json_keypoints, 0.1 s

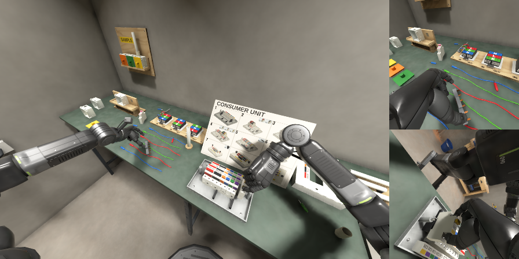R 359 -136 114, 15 40 -91, -93 36 0, 25, tips 14 20 124, 15 75 126, 6 45 63, -10 43 56, -22 42 51. L 534 379 80, 24 -44 -87, -87 -49 0, 55, tips 15 1 124, 15 -94 125, 7 -43 74, -10 -40 66, -21 -39 59. Base. Head 10 39. Camera 86 16 575, 75 13 -65, 17 -99 0
{"right": {"points": [340.3, -183.5, 222.3, 379.3, -144.0, 113.6, 337.7, -127.8, 113.7], "thumb": [14.3, 20.3, 124.3], "index": [14.8, 74.9, 125.7], "middle": [6.5, 45.0, 62.8], "ring": [-10.3, 42.7, 55.6], "little": [-22.1, 41.9, 50.9]}, "left": {"points": [505.0, 431.3, 183.9, 501.6, 360.5, 80.1, 566.6, 397.3, 79.7], "thumb": [14.7, 0.9, 124.1], "index": [15.3, -94.3, 125.3], "middle": [6.6, -43.3, 74.0], "ring": [-9.8, -39.8, 66.4], "little": [-21.3, -38.7, 59.4]}, "base": [0.0, 0.0, 0.000], "head": [0.169, 0.680]}

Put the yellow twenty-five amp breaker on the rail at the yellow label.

{"right": {"points": [340.5, -185.6, 222.5, 372.5, -143.4, 113.8, 345.1, -132.8, 113.9], "thumb": [15.2, 36.3, 121.3], "index": [16.5, 58.9, 122.8], "middle": [6.5, 45.0, 62.7], "ring": [-10.6, 42.2, 55.8], "little": [-21.7, 42.0, 51.1]}, "left": {"points": [505.4, 428.6, 183.4, 501.9, 357.8, 79.7, 567.1, 394.6, 79.3], "thumb": [14.7, 1.1, 124.2], "index": [15.2, -94.8, 125.3], "middle": [6.6, -43.5, 73.2], "ring": [-9.9, -39.7, 66.5], "little": [-21.1, -38.6, 59.3]}, "base": [0.1, -0.1, 0.000], "head": [0.167, 0.680]}
